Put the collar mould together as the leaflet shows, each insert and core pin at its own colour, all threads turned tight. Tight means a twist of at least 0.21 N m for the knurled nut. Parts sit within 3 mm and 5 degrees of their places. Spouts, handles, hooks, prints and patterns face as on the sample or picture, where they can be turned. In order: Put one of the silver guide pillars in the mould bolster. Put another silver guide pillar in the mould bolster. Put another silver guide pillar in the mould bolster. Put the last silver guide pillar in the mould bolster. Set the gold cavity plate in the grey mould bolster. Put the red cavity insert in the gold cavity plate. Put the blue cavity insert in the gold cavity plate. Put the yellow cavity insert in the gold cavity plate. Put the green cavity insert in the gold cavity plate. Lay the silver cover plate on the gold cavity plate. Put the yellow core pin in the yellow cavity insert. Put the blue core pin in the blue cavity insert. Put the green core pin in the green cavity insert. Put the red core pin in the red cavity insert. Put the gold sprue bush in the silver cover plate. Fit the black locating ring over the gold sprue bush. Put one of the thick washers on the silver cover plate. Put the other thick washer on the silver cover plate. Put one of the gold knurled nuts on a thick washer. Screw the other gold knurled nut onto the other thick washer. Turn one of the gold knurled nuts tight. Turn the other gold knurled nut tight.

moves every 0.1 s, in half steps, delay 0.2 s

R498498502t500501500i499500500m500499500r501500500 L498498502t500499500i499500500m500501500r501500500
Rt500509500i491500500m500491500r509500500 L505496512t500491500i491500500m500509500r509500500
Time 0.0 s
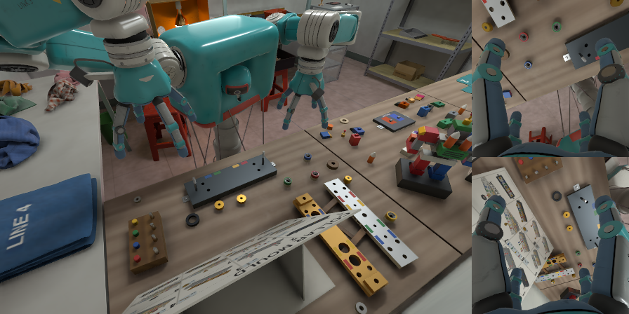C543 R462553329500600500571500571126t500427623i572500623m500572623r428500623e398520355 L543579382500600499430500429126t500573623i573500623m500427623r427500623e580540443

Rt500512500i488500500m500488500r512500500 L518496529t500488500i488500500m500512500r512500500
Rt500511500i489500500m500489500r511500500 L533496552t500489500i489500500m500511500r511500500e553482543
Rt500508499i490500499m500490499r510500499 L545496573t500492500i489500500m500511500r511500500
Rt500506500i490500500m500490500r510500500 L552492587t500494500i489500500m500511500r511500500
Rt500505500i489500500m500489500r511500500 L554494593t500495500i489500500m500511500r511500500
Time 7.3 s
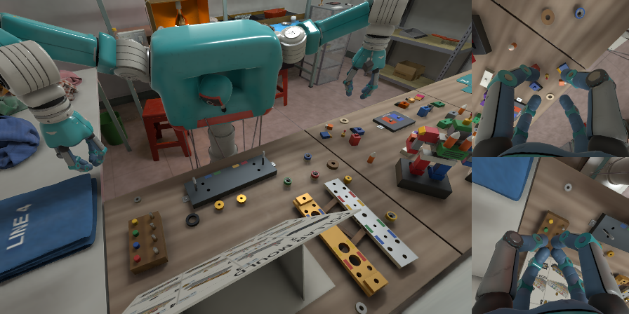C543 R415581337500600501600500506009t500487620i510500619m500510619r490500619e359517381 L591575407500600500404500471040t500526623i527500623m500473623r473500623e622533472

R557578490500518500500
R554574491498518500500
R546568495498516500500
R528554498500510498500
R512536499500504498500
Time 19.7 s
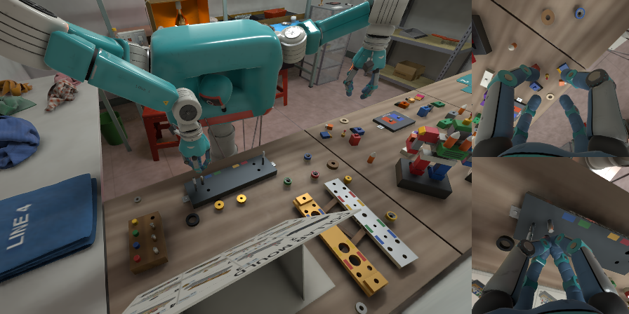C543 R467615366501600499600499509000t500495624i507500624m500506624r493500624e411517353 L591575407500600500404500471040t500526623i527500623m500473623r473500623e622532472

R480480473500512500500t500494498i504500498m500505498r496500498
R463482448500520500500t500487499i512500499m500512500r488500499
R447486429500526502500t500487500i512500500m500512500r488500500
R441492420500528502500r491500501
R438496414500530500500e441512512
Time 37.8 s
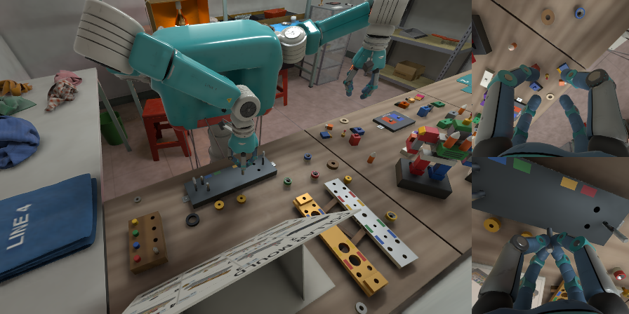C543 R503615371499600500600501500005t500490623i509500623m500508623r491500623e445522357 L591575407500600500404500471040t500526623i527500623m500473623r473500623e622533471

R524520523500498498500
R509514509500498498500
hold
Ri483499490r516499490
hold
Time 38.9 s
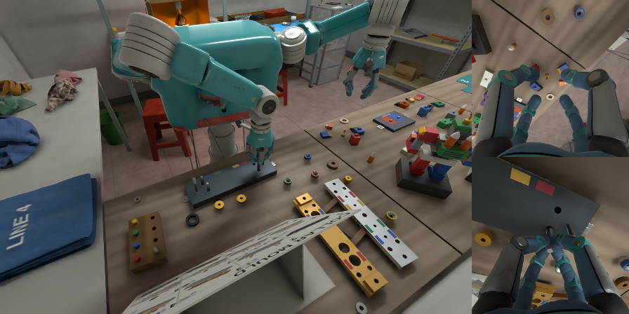C543 R515621380501600500600499505005t500490623i509500623m500508623r491500623e458527361 L591575407500600500404500471040t500526623i527500623m500473623r473500623e622533472

R500500502i483499490r516499490
Ri483499490r516498491
Ri483498490r516498491
R498500502i483498490r516498491
R498506502i483498490r516498490
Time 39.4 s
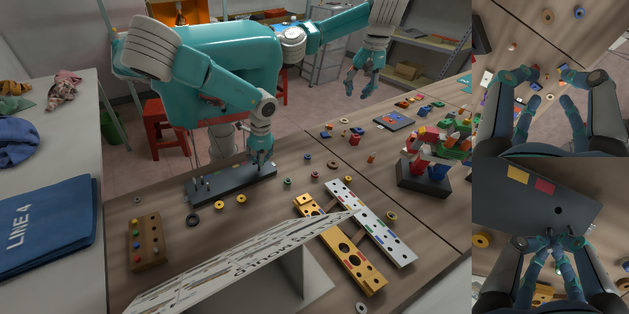C543 R515623380502600499600498505005t500490623i509500623m500508623r491500623e458528361 L591575407500600500404500471040t500526623i527500623m500473623r473500623e622533472

R498514502i484498490r516498490
R498514502i484498490r516498491
Ri484498490r516498491
R498510500i484498491r516498491
Ri484498491r516498491
Rt500509495i487499493m500488493r512499493
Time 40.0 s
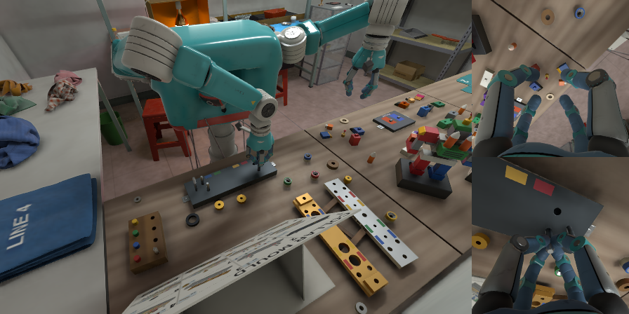C543 R515623380502600499600498505004t500490623i509500623m500508623r491500623e458529361 L591575407500600500404500471040t500526623i527500623m500473623r473500623e622533472

Rt500503499i496499498m500496498r504499498
Rt500499500i501500500m500501500r499500500 L500498500
Rt500498500i502500500m500502500r498500500
R498504500t500497500i503500500m500503500r497500500
Rt500496500i503500500r497500500
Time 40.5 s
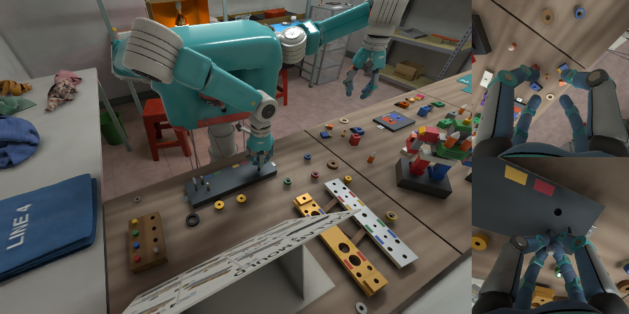C543 R515624380502600499600498505008t500489623i510500623m500510624r490500623e458529361 L591576407500600500404500471040t500526623i527500623m500473623r473500623e622533471

Rt500498500m500502500
hold
R500494500i502500500m500503500r498500500
R500482502t500499500
R500470502
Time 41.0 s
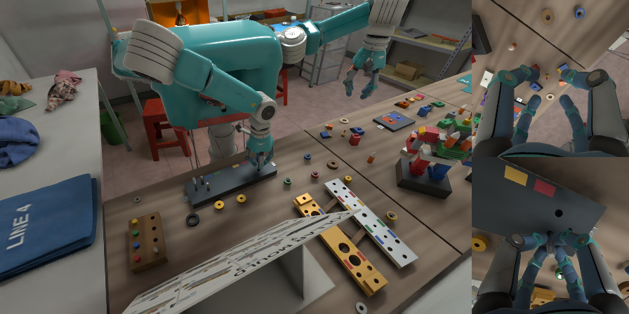C543 R515625380502600499600498506014t500486623i514500623m500513623r487500623e459530361 L591575407500600500404500471040t500526623i527500623m500473623r473500623e622533471

R498466500
R498470500e494480504
R500482502
R500492502
hold
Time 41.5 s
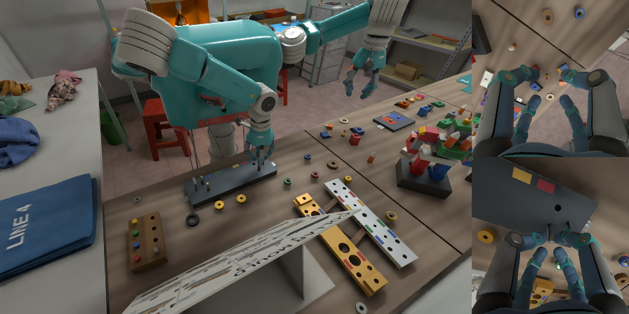C543 R515618380502600499600498506017t500485623i515500623m500515623r485500623e457526361 L591575407500600500404500471040t500526623i527500623m500473623r473500623e622533472

hold
Rt500504500i496500500m500495500r504500500
Rt500505500i495500500m500494500r505500500
Rt500505500i495500500r505500500
Rt500505500i494500500m500494499r505500500
Rt500505500i494500500m500494499r505500500
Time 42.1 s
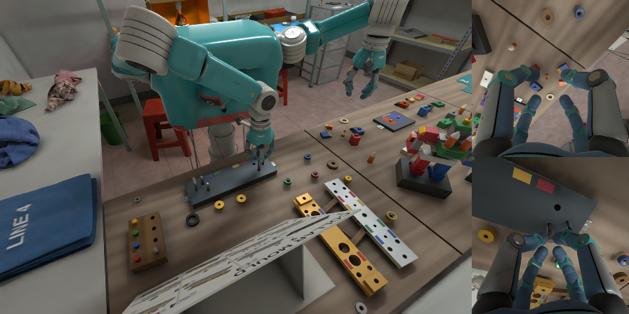C543 R515618380502600499600498506013t500487623i514500623m500513624r486500623e457525362 L591575407500600500404500471040t500526623i527500623m500473623r473500623e622533472

Rt500505500i494500500m500494500r505500500
R500500500t500505500i494500499m500495500r506500500
R500506498t500504498i493500497m500494497r506500497
R500512496t500506497i490500495m500491495r509500495
R498516498t500506497i490500495m500491495r509500495
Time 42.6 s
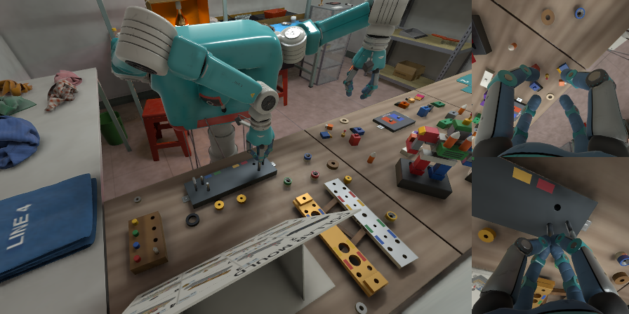C543 R515618380502600499600498505001t500493624i508500625m500507625r492500625e457525362 L591575407500600500404500471040t500526623i527500623m500473623r473500623e622533472

R498522502t500509496i487500494m500488494r512500494
R496528504
R496532500t500508496i488500494
R494536500
R494534500
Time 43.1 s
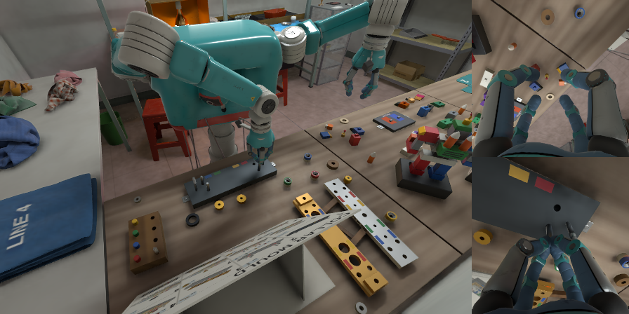C543 R515621380503600499600497505000t500494624i506500624m500506624r493500624e457527361 L591575407500600500404500471040t500526623i527500623m500473623r473500623e622533472

R494528500
R494526500
hold
hold
R492526501
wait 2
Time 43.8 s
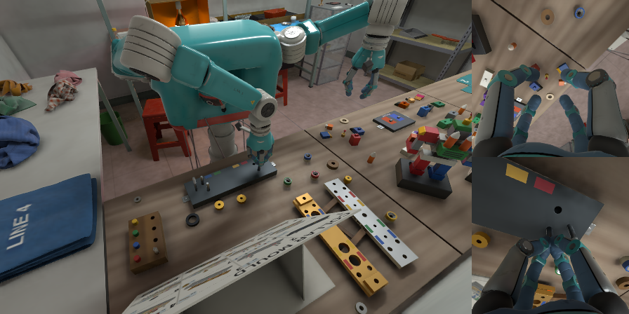C543 R515623380503600499600497505000t500494624i506500624m500507624r493500624e458528361 L590575407500600500404500471040t500526623i527500623m500473623r473500623e622533472

R492524501
R494512500
R496498500
R496478502
R498462502e494476506
R502458502i487500493m500487493r513500493
R502466502t500509495i485500492m500486492r514500492
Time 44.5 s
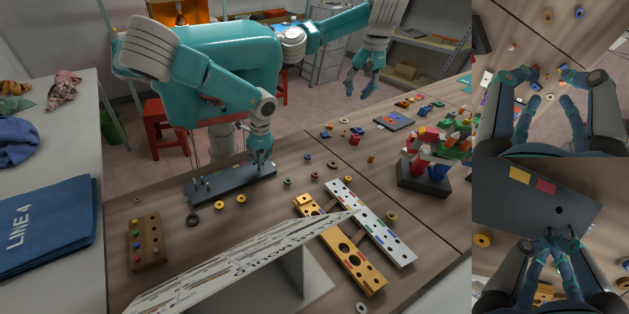C543 R515622380502600500600498505000t500494624i506500624m500507624r493500624e457527361 L591576407500600500404500471040t500526623i527500623m500473623r473500623e622533471

R500482500t500511494i484500491m500484491r516500491
Rt500511493i483500489m500483490r517500490
Rt500512493i481500488m500482489r518500489
Rt500513492i480500487m500481488r519500488
R496498500t500510494i484500491m500485491r515500491
R485498487500504500500t500504496i491500494m500492494r508500494
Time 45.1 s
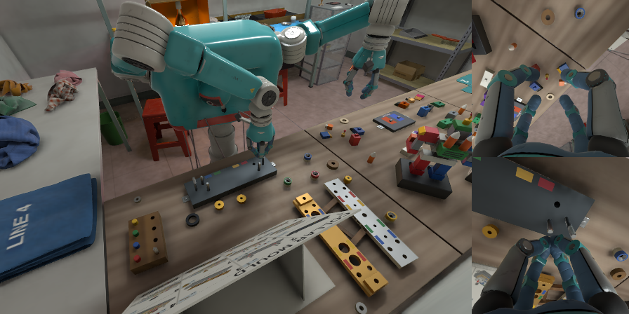C543 R515614380502600500600498506000t500494624i506500625m500506624r493500624e455523362 L591575407500600500404500471040t500526623i527500623m500473623r473500623e622533472

R470498470500508500500t500494498i504500497m500504497r496500497
R451498451500514500500t500487499i513500499m500512499r488500499
R436496436500516500500t500488500i513500500m500513500r488500500e436488474
R429496430500518502500i510500501m500510501e428488475
R427496427500520502500e424494475
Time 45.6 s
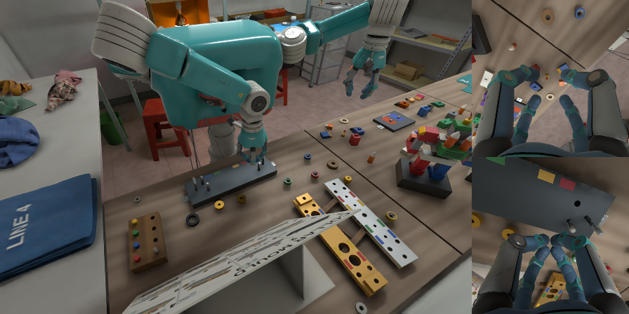C543 R507614371502600499600498498013t500486622i512500623m500512622r488500622e449522358 L591575407500600500404500471040t500526623i527500623m500473623r473500623e622533472

R425498425500520500500e422498479
R423498425500520500500t500501500i500500499m500500499r501500500e423500483
R425498427500520502500t500501500m500499500r501500500e425502487
R425496425500520502500e429504491
R425496425500518502500e430504495
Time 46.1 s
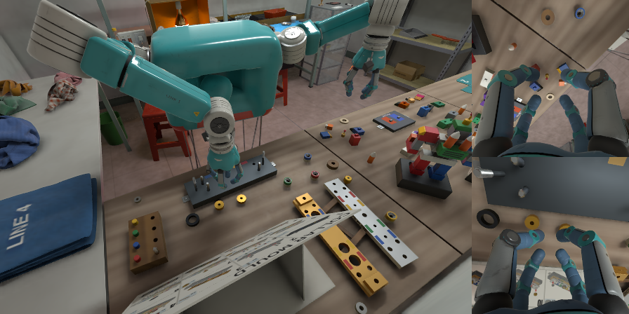C543 R486614350501600500598499479025t500481623i519500623m500519623r481500623e427521352 L591575407500600500404500471040t500526623i527500623m500473623r473500623e622533472

R425496425500518500500
R427496425500520500500
R427498425500520502500
R427498425500520502500e452510503
R425500425500518500500e458512503
